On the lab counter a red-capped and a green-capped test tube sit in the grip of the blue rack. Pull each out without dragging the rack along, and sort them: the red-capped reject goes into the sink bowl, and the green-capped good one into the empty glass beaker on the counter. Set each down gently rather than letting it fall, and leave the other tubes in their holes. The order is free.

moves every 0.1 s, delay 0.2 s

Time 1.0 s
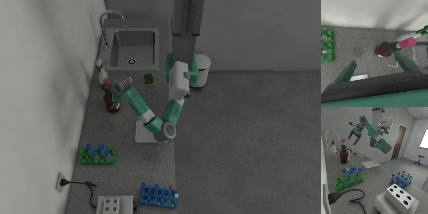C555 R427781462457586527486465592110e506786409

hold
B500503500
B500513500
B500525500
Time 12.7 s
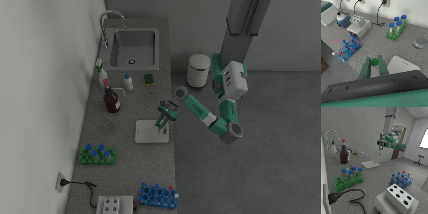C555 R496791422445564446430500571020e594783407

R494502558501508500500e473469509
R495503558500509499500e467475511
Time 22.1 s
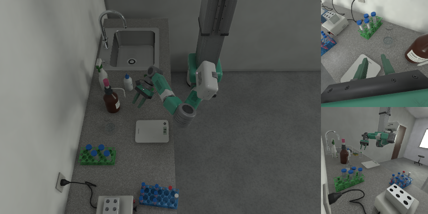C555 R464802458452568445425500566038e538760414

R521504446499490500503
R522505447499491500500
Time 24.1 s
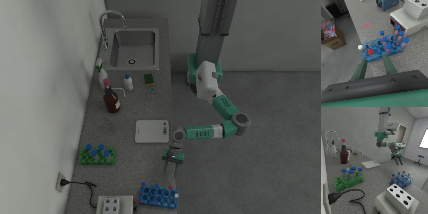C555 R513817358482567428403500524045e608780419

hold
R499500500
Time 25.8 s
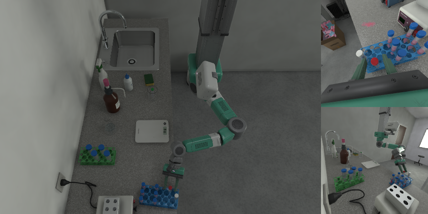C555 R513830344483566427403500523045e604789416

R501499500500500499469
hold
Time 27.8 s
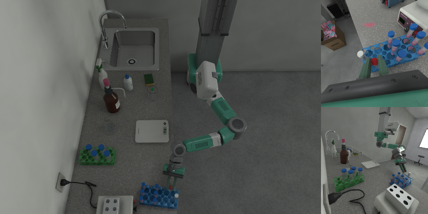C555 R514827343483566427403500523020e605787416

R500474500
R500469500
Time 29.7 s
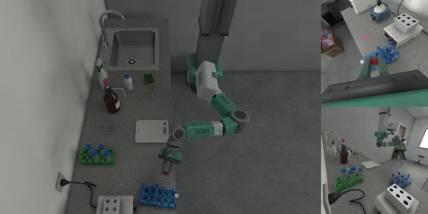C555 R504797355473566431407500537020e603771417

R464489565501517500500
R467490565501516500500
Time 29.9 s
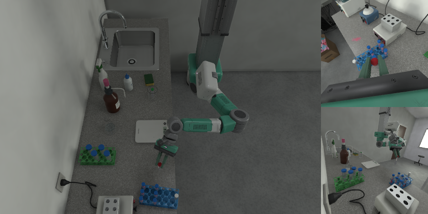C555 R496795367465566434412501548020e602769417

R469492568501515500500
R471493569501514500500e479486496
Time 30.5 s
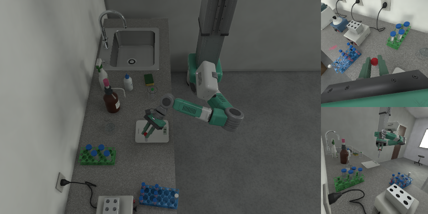C555 R476789412445567450433500574020e588760414

R480499571501511499500
R481499571501510500500e445493497
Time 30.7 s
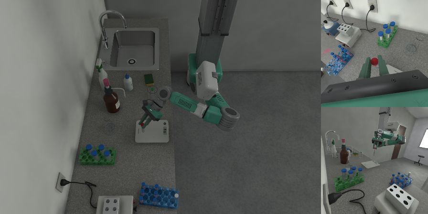C555 R472788423442567454438500578020e584759413

R483501572501509500500e435499498
R483502571501508499500e429500503
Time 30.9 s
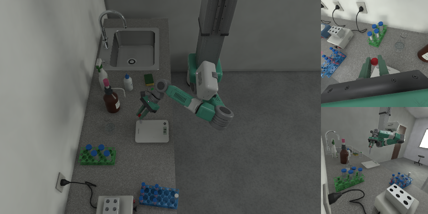C555 R467788441438567459446501584020e569755413

R485503571500508499500e426497511
R486504571501508499500e424499519
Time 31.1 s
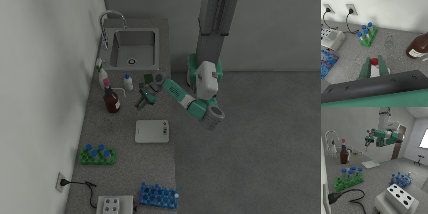C555 R464788453436568463450500586020e561755412

R488505572501507499500e427492528
R489507572501506499500
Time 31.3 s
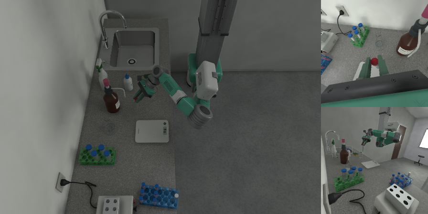C555 R461789467435568466455500589020e546754415

R490508572501506499500e433495543
R491509572501506498500e430510547
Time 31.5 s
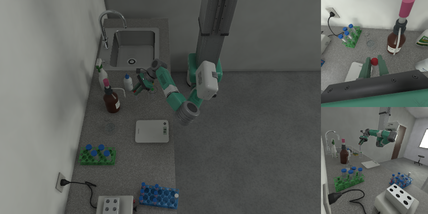C555 R458790482434569470459500591020e530753420

R492510570501506498500e438510552
R493512571501506498500
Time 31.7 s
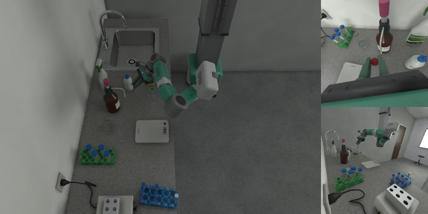C555 R456792498433569473463500593020e516750429

R494514571501505499500
R495516571501505498500
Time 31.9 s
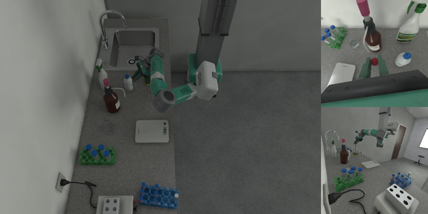C555 R454794516433571477467501595020e497753447

R495517569501504498500
R496519570501504498500
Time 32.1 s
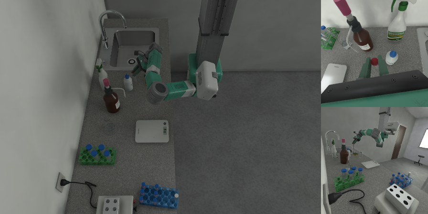C555 R453797527433571478470501595020e493752454

R497522569502504497500
R498524568502504497500e484514562
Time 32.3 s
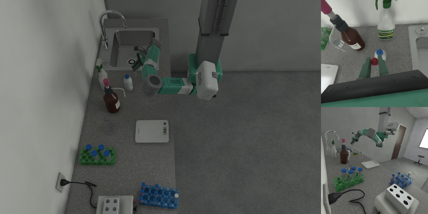C555 R452801545434573480472501596020e483754474

R498526566502503497500e489516560
R498530567502503496500e493520561
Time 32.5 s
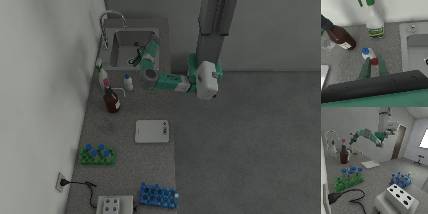C555 R451806560436575483475501597020e480757487

R499533565501503496500e497524558
R500536562502503496500e501526556
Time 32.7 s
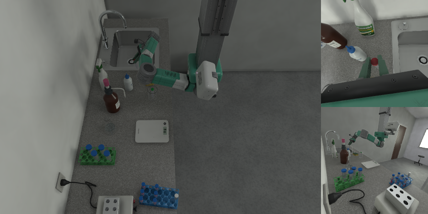C555 R451810570437576484476501597020e479759494

R501540559502502495500e504529552
R501544556502502494500e508530551
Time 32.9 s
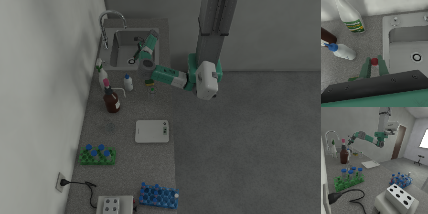C555 R451819587439578485478501598020e478767513

R501550553502502494500
R502553548503501493500
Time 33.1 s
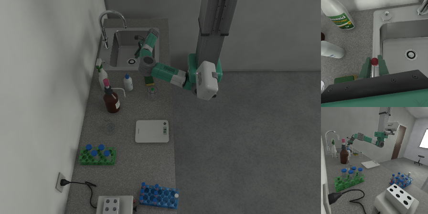C555 R451827600442581487479501598020e480773524

R502556540503501493500
R502558534503501493500
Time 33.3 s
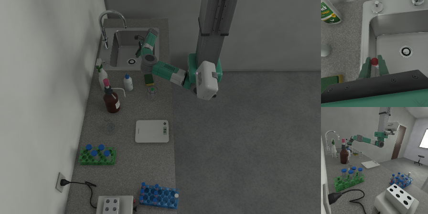C555 R452838611446583488480501598020e483781534

R502554524503501493500
R501548515502501494500
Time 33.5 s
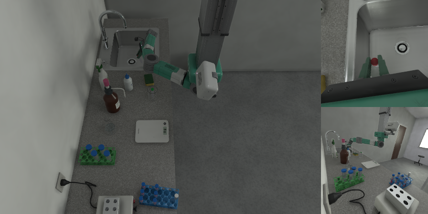C555 R453850619451586489480501598020e487789541

R500539508502501495500
R499532505502500496500
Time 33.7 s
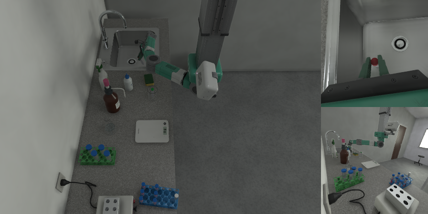C555 R453858623454588490480501598020e488793543

R494524501501500497500
R489519499
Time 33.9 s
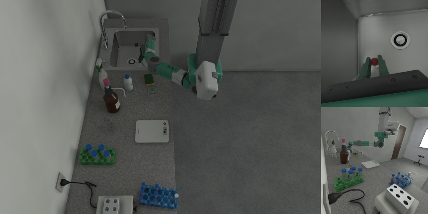C555 R454867625457590491481501598020e490798546

R486517498
R485516497501500500500
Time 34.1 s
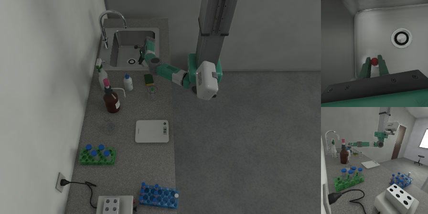C555 R452873625460591491481501598020e492802547

R486516497
R488519496
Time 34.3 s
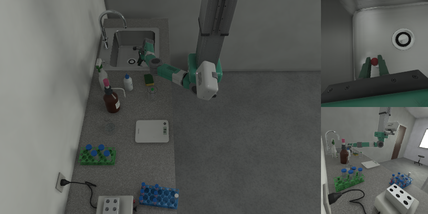C555 R450876625460591491481501598020e492803547

R490521497
R490520498
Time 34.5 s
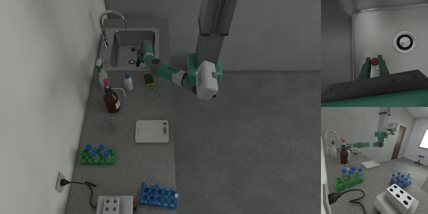C555 R446879624460591492481500598021e493806548

R491518498
R494516498
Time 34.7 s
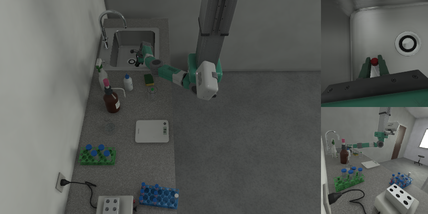C555 R444883624460591492481500598020e495808550

R496514499
R497510500
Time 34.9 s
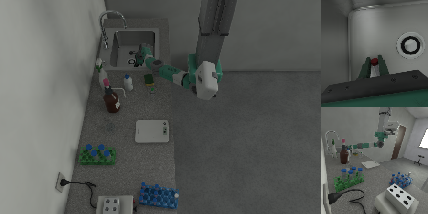C555 R442886623460591492481500598020e496809550

R498506499
hold
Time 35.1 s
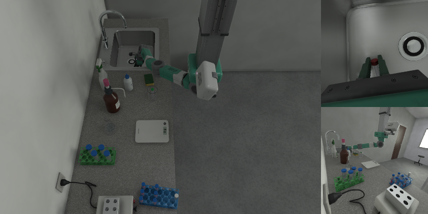C555 R442889623460591492481500598020e497811551

hold
hold
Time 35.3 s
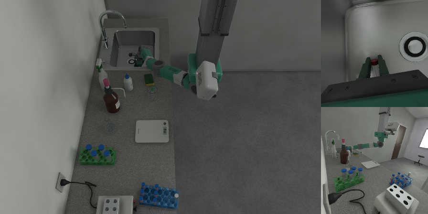C555 R441890623460591492481500598020e498812552

R500501500500500501525
hold
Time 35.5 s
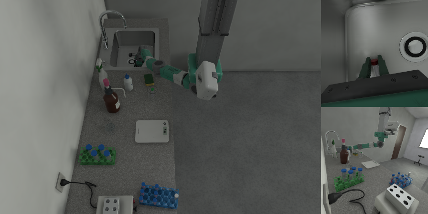C555 R441890623460591492481500598020e498812552

hold
hold
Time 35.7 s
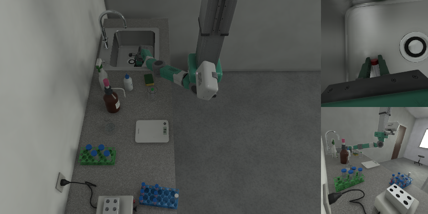C555 R441891623460591492481500598043e498812552

R500497500
R500493500
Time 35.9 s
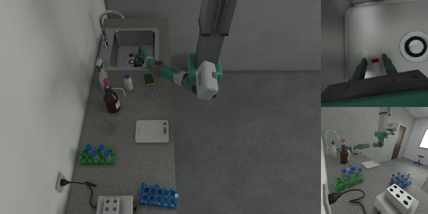C555 R441891623460591492481500598045e498812552

R500484500e493489497
R502474501499500502500e490483495
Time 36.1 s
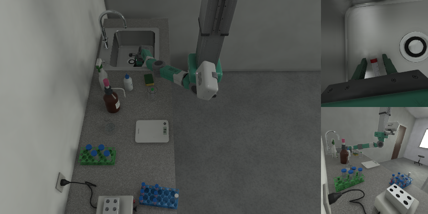C555 R441890623459591492481500598045e497811551

R504464501499499505510e487478492
R508455502498499507500
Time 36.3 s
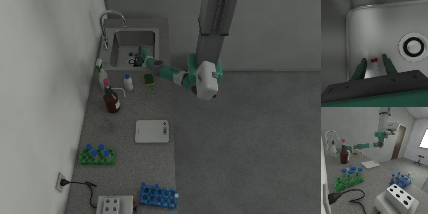C555 R441887623459591492481500598045e496810551

R510449502498500509520
R512446503498500511500
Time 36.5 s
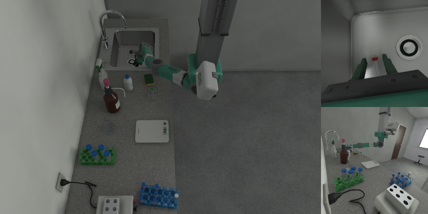C555 R442880623456590492480500598048e494805549

R512448502497500512510e496471498
R513450503497500512500e500470503
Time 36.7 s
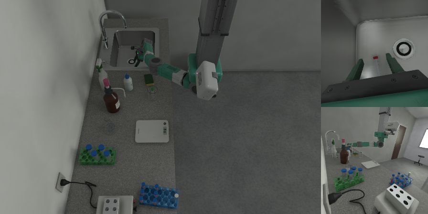C555 R445867624449585490481499598068e490797546

R513455503497499511500
R512461503497499510500
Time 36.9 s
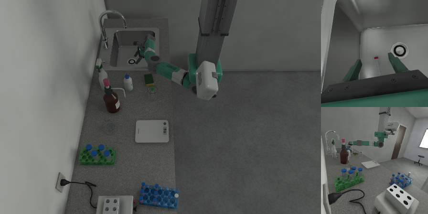C555 R447858624443582489481499598078e490794546

R509472502498500508500
R506481501499500505500
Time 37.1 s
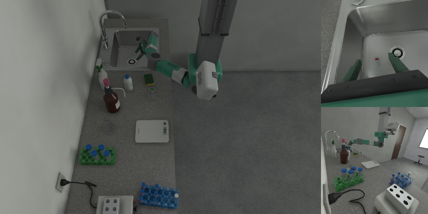C555 R449848625437576488480499598078e490788547

R503489500499500503503
hold
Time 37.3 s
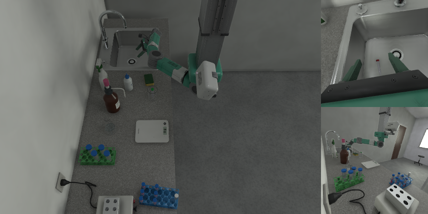C555 R452841625431572487480500598078e491784548

hold
hold
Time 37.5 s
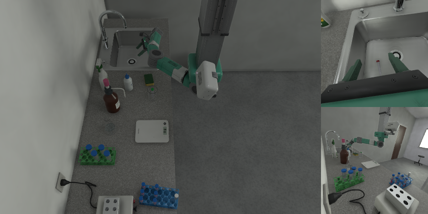C555 R452839625430570486480500598081e491783548

hold
hold
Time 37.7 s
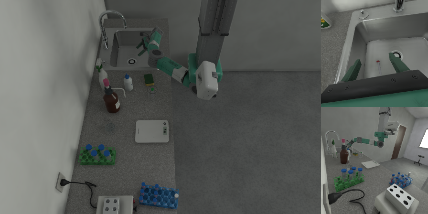C555 R452839625430570486480500598081e491783548

hold
hold
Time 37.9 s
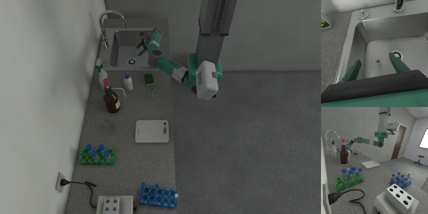C555 R452839625430570486480500598081e491783548

hold
hold
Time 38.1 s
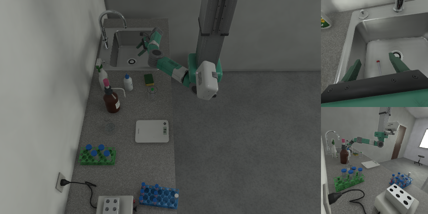C555 R452839625430570486480500598081e491783548

hold
hold
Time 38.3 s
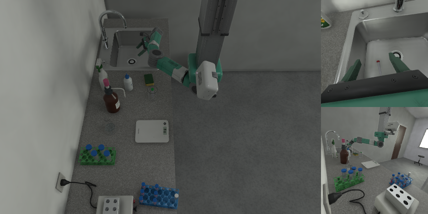C555 R452839625430570486480500598081e491783548

done
